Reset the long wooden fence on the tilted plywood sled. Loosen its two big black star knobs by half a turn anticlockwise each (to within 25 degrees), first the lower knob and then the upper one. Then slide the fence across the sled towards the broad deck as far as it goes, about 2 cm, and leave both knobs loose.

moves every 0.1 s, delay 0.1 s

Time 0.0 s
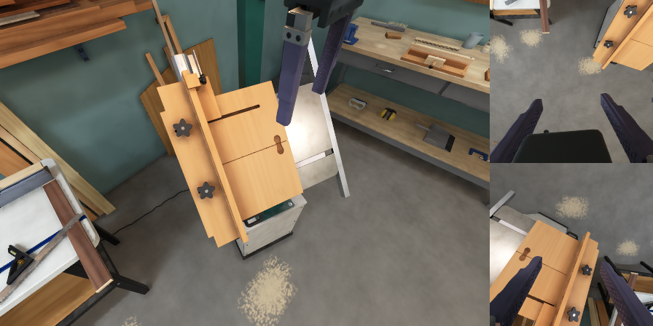C552 R522546308500600500435500424080e572505293 L456500270500600500565500576080e443461220

hold
R500502500 L500502500
R500508500e500508500 L500508500e500508500
R500516500e500516500 L500516500e500516500
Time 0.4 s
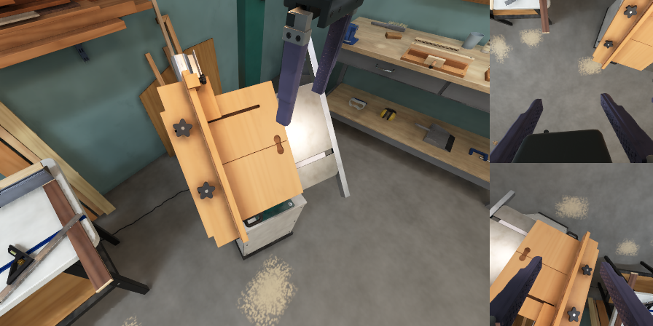C552 R522546308500600500435500424080e572505293 L456500270500600500565500576080e443461220

R500523500e500522500 L500523500e500523500
R500527500e501523498 L500527500e499525499
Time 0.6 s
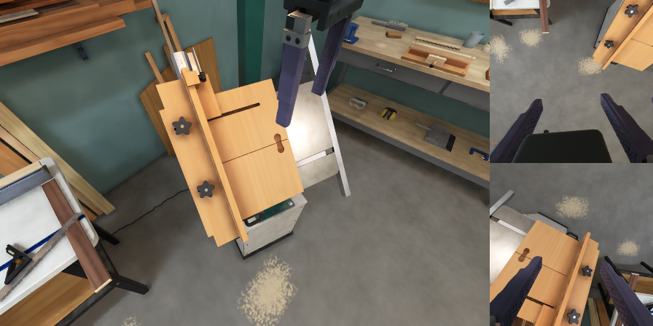C552 R520547310500600500434500425080e569507294 L453502273500600500567500575080e438463224

R500526500e501522498 L500526500e499524499
R500521500e501521500 L500522500e500521500
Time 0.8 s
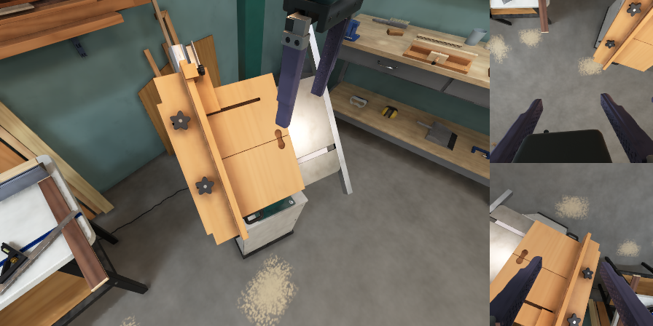C552 R520549309500600500434500425080e570509294 L453504273500600500566500575080e439465223

R500520500e500521501 L500520500e500521500
R500522500e500523500 L500522500e500523500
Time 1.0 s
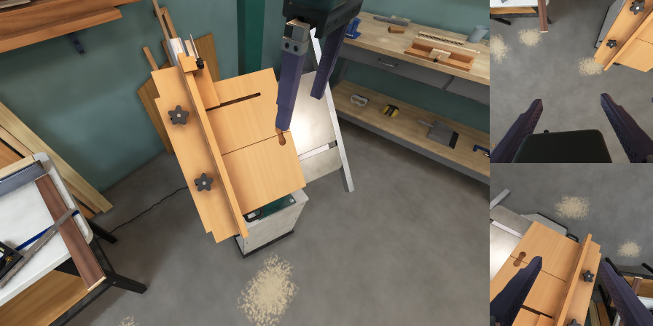C552 R519548310500600500434500425080e569508295 L452503273500600500566500575080e438465224

R500524500e500523500 L500523500e500523500
R500522500e500523500 L500522500e500522500
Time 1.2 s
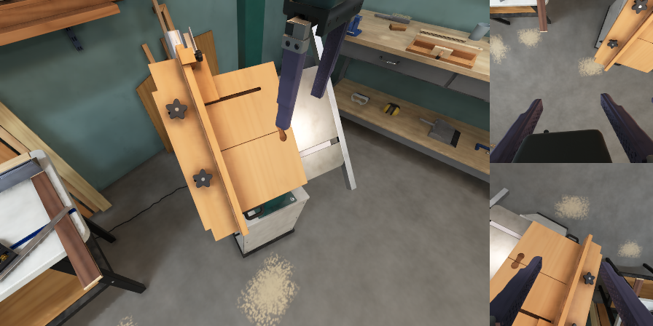C553 R520550308500600500435500424080e570508293 L453504271500600500565500576080e440465221

R500521500e500522500 L500521500e500521500
R500519500e499522501 L500520500e500521500
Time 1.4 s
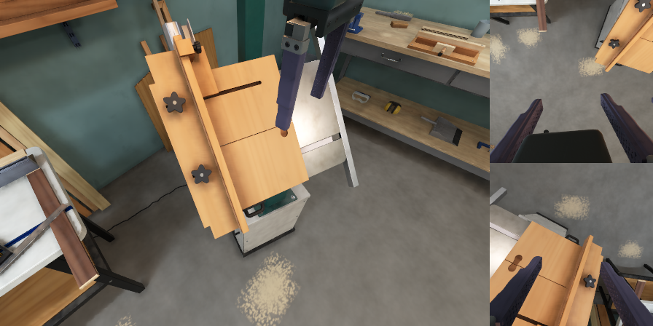C553 R519547314500600500433500425080e569506298 L452502277500600500567500574080e437462228

R500515500e499520502 L500515500e501518501
Re499512502 L500507500
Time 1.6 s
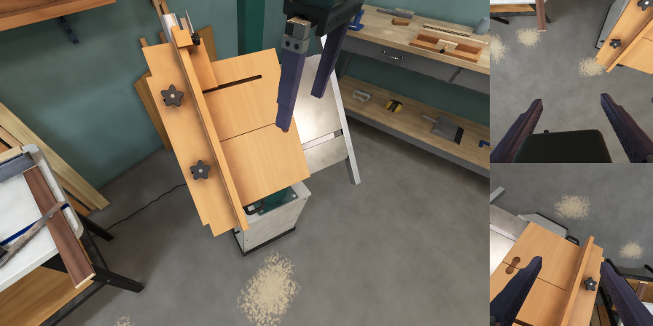C552 R521545304500600500435500424080e571504289 L454500267500600500565500576080e441460217

R500502500
hold
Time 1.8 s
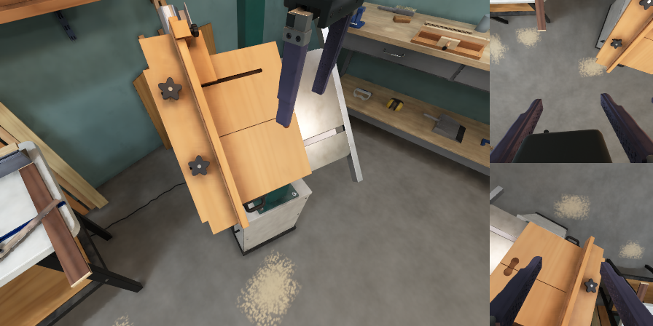C553 R520550309500600500434500425080e569510294 L453505272500600500566500575080e439466222

hold
hold
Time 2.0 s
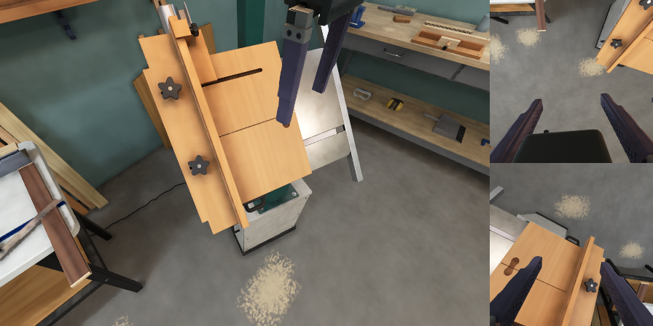C553 R520549309500600500434500425080e569509294 L453504272500600500566500575080e439465222

hold
R489511500505494502500e501497502
R477522500510488504500e501495504
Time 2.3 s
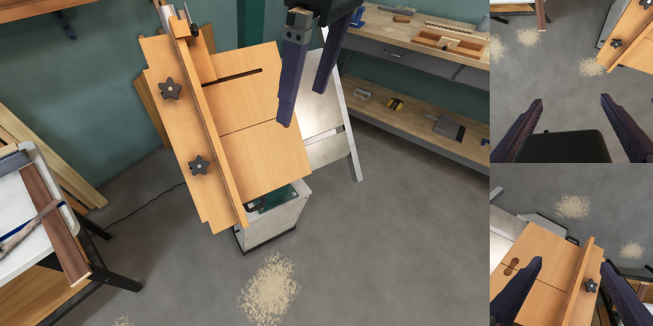C553 R519550309500600500434500425080e569509294 L453504272500600500566500575080e439465222

R464535499516482506500e494502501
R456542499520478506490
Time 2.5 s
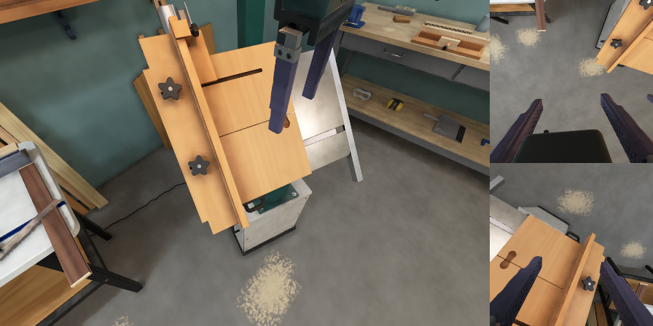C553 R515554309498600506440504420080e569509295 L453504272500600500566500575080e439465222

R450547500523475506500
R449547502524475505500
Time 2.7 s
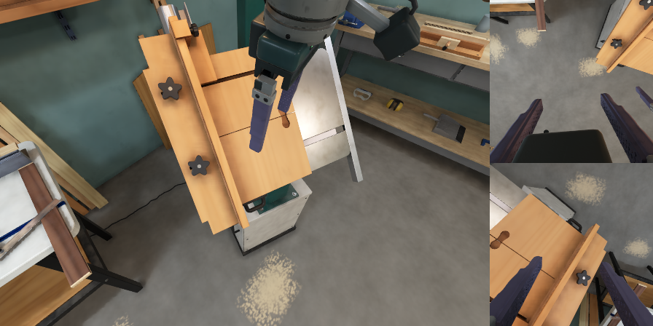C553 R507562309492598518452513413080e567511294 L453504272500600500566500575080e439465222

R450548504526475503500
R452547507527477501500
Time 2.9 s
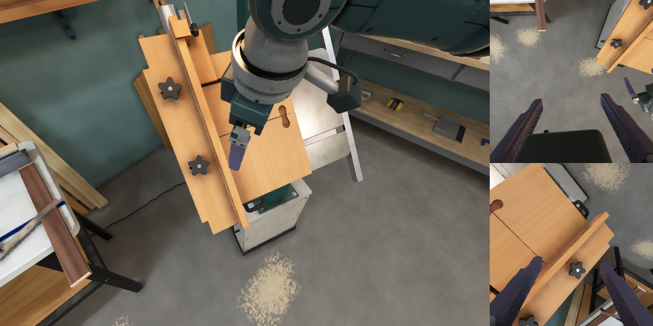C553 R495574310484592535470529409071e558518288 L453504272500600500566500575080e439465222

R457545511526478499500
R462541515524481498500
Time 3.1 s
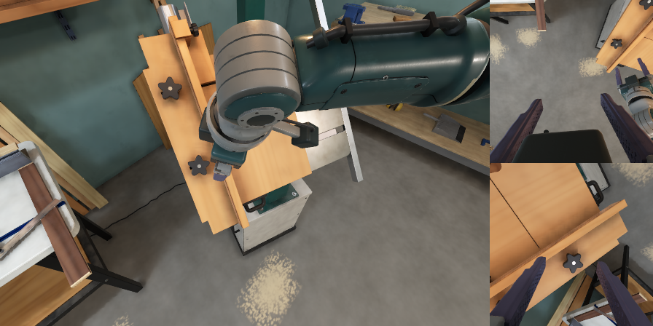C553 R488581311479586546481542411070e555520286 L453504272500600500566500575080e439465222

R473532516519485498500
R482522514514489499500
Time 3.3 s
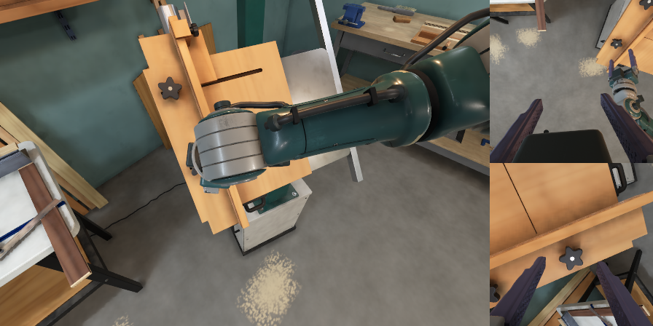C553 R478592315473576559495560420070e544524281 L453504272500600500566500575080e439465222

R492511509508494499500
R497504503
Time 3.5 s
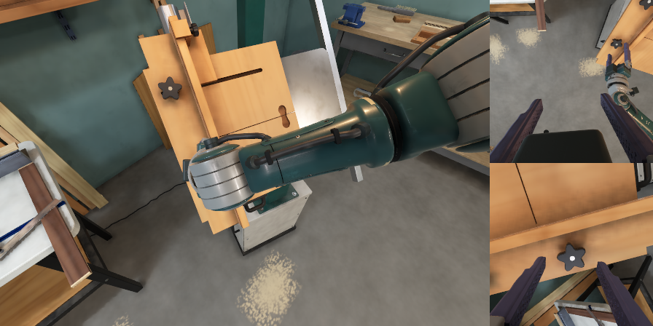C553 R476595317469571563501566425070e541524279 L453504272500600500566500575080e439465222

hold
hold
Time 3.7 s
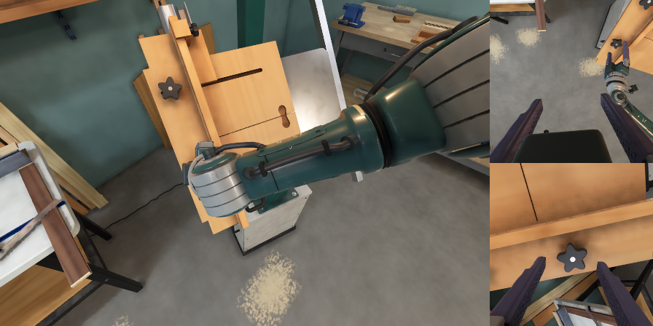C553 R475596318469571564502567426070e541524279 L453504272500600500566500575080e439465222

R498505504500500500497
R495510508500500500494
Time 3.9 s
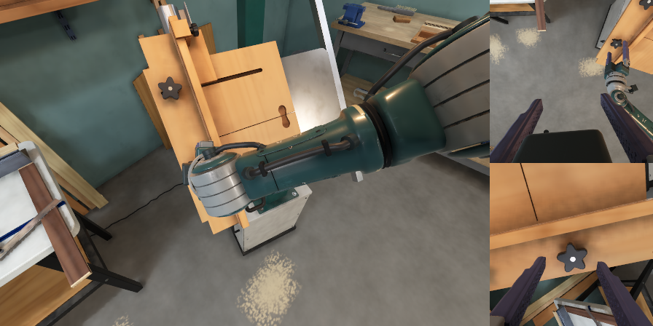C553 R475596318469571564502567426070e541524279 L453504272500600500566500575080e439465222

R494512510
R495512510500500500492
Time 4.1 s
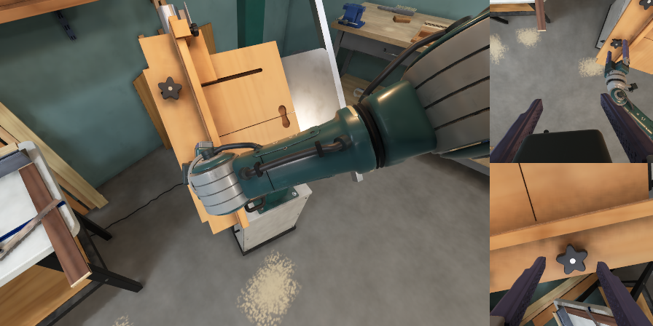C553 R474598320469571564502567426064e537524279 L453504272500600500566500575080e439465222

R496510508
R497507506
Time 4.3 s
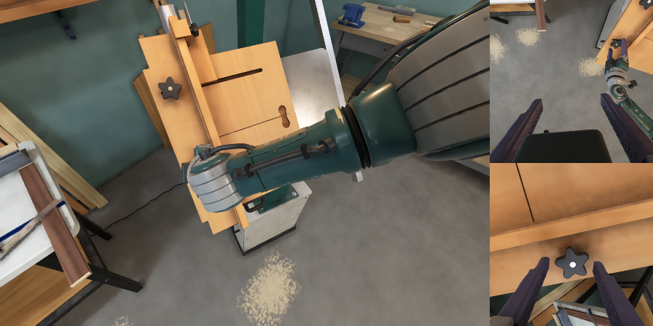C553 R473601322469571564502567426060e534523278 L453504272500600500566500575080e439465222

hold
hold
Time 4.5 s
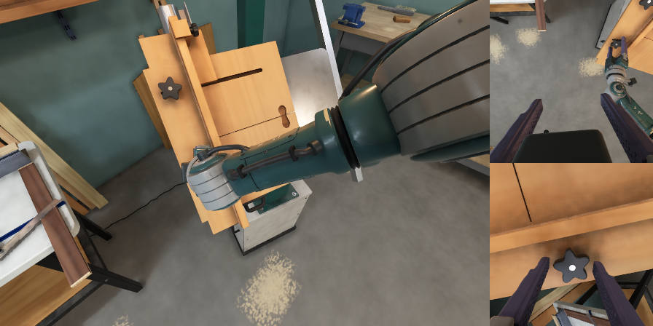C553 R473602323469571564502567426060e533523278 L453504272500600500566500575080e439465222

hold
R500500500500500500476
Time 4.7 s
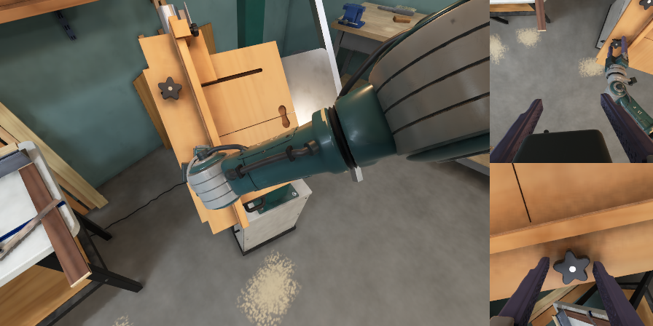C553 R473602323469571564502567426060e533523278 L453504272500600500566500575080e439465222

hold
hold
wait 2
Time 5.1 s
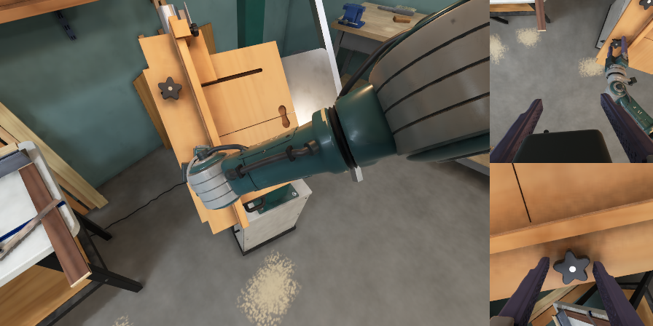C553 R473602323469571564502567426059e533523278 L453504272500600500566500575080e439465222

hold
R500501500
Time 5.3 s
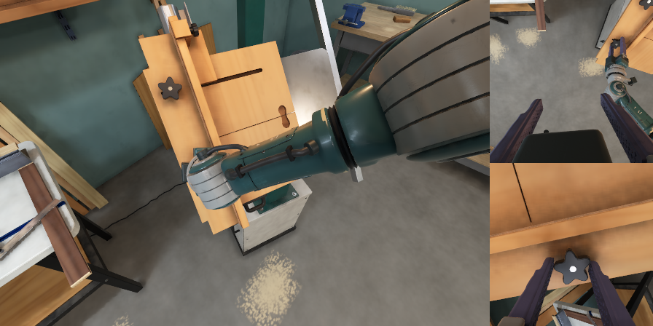C553 R473602323469571564502567426048e533523278 L453504272500600500566500575080e439465222

hold
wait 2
R500501500502494495500
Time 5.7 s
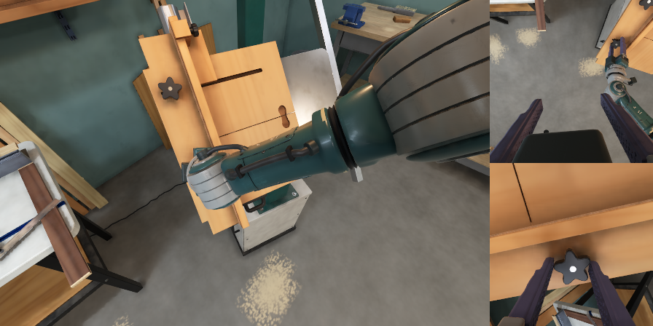C553 R473602323469571564502567426048e533523278 L453504272500600500566500575080e439465222

R500501500505487489500
R499501499510476479500
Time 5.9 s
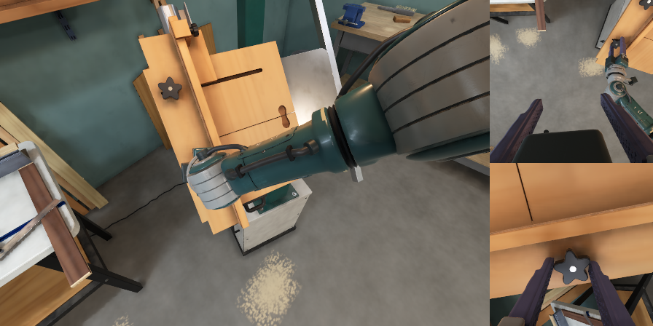C553 R473602323469571564512569429048e532523278 L453504272500600500566500575080e439465222

R499501499514467471500
R499501499517461465500
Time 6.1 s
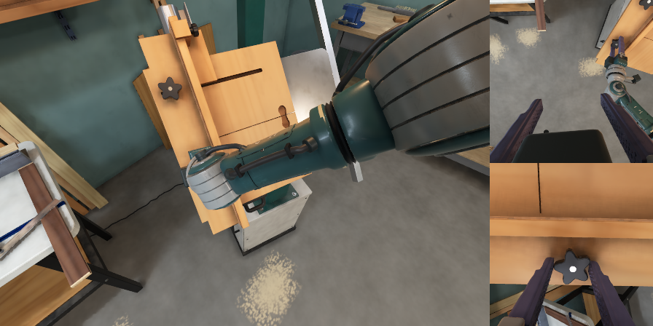C553 R473602323469571564531571437048e532522279 L453504272500600500566500575080e439465222

R499501499518458463500
R499501499519457462500
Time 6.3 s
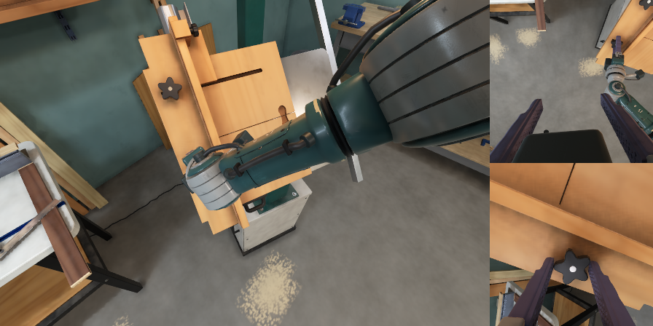C553 R472602323469571564563565458048e531522280 L453504272500600500566500575080e439465222

R499501499519457462500
R499501499519457462500
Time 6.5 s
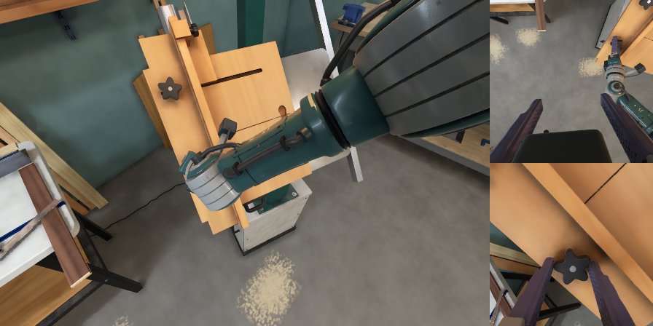C553 R472602323469571564590542497048e530520282 L453504272500600500566500575080e439465222

R500501499518457462500
R500501499518458462500
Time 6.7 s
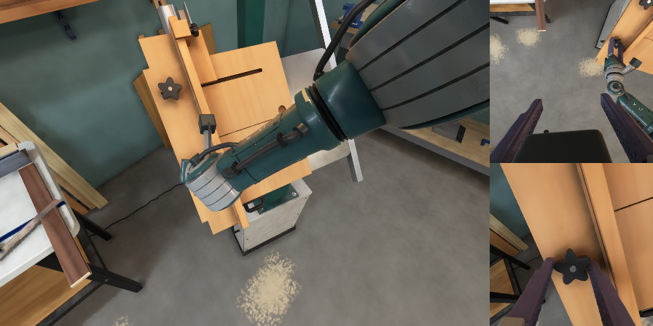C553 R472602322469571564595516529048e529519283 L453504272500600500566500575080e439465222

R500502499518458462500e491492506
R500502499518458462500
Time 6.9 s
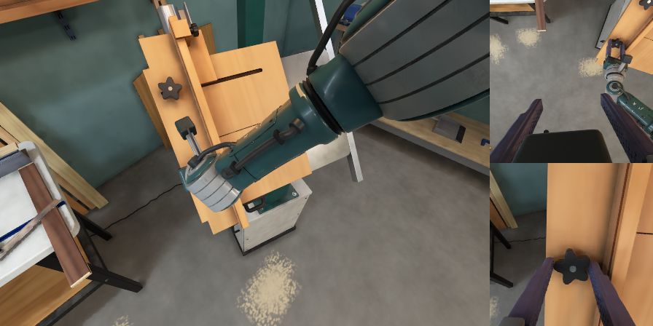C553 R472602322469571564583487555048e527518284 L453504272500600500566500575080e439465222

R500502499518458462500
R501501499517460464500
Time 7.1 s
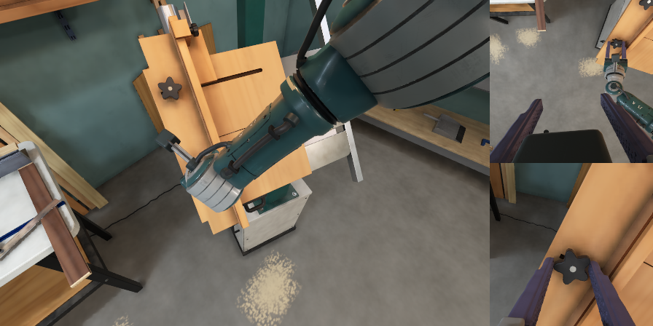C553 R472602322469571564557460572048e525516285 L453504272500600500566500575080e439465222

R501501499516463467500
R501501499512473476500
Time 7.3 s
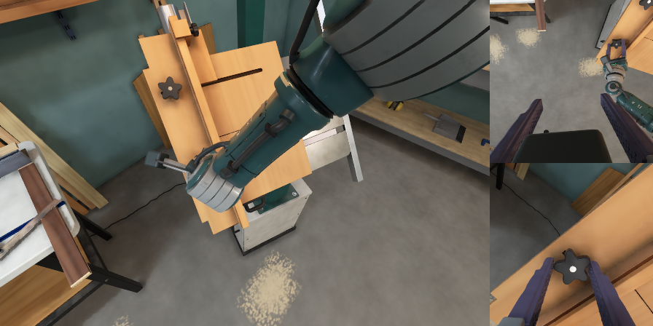C553 R472602322469571564533445577048e525516286 L453504272500600500566500575080e439465222

R500501499508482484518
R500501499504490491500
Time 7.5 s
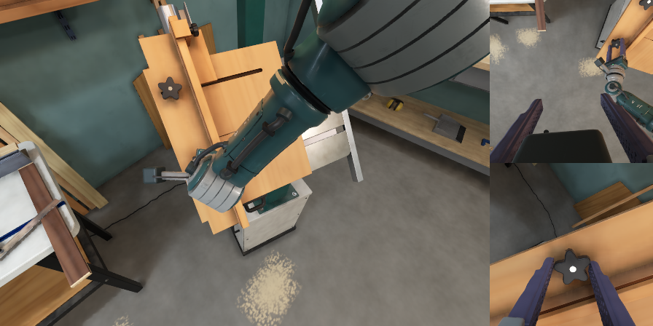C553 R473602322469571564510436576048e524515286 L453504272500600500566500575080e439465222

R500501499502495496500
hold
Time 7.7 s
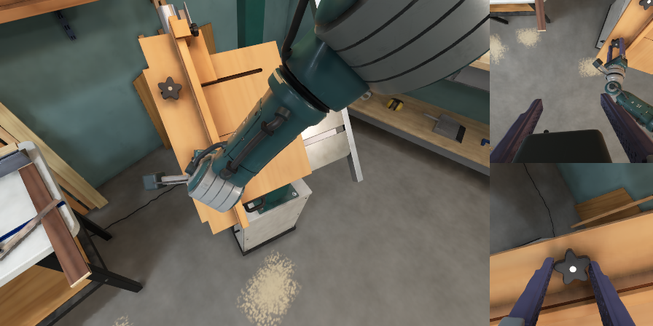C553 R473602322469571564502434575048e523515286 L453504272500600500566500575080e439465222

R500501500500499500500
hold
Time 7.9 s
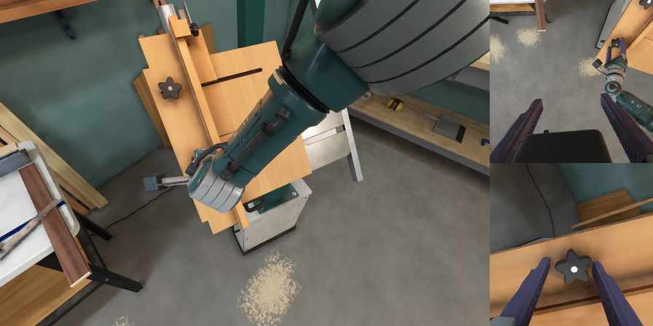C553 R473603322469571563501433575062e523515286 L453504272500600500566500575080e439465222

hold
hold
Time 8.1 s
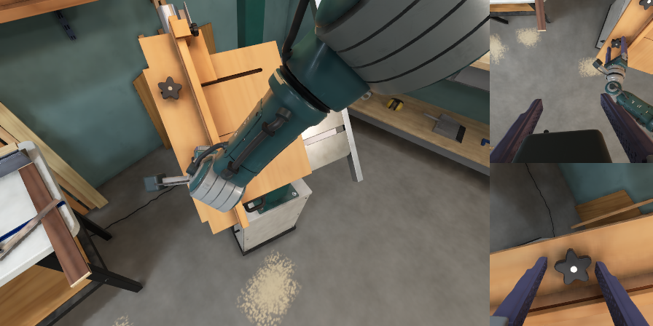C553 R473603322469571563500433575066e523515286 L453504272500600500566500575080e439465222

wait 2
R503494494497506505500
R505487489494514512500
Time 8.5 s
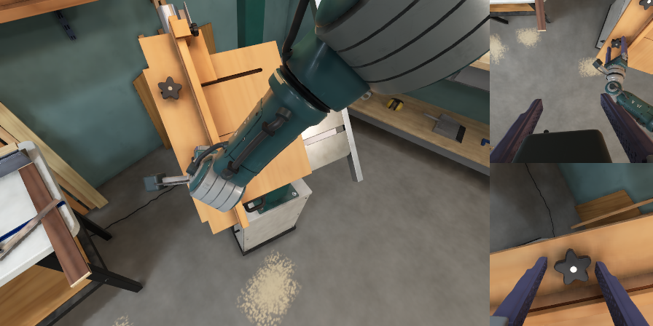C553 R473602321469571563504434575066e524514287 L453504272500600500566500575080e439465222

R505480491489524522500
R502476496486533530500
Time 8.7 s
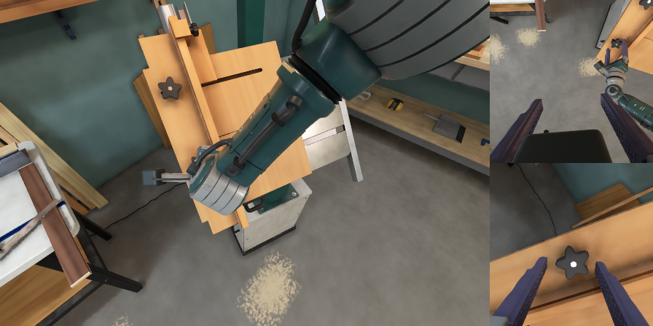C553 R474599319469571563517439577066e526514289 L453504272500600500566500575080e439465222

R497472507483540535500
R491468516481543538500
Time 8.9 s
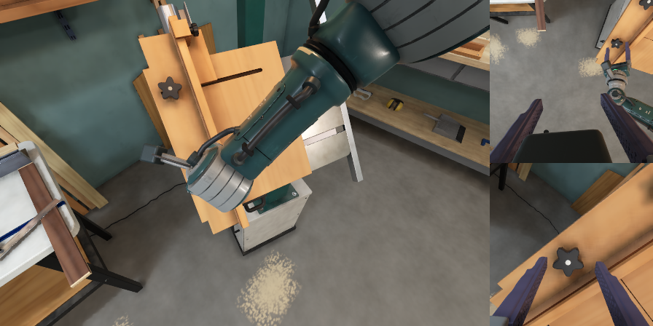C553 R474594319469571563548454575066e529513293 L453504272500600500566500575080e439465222

R488466526481544539500
R486465530481545540500e508491510
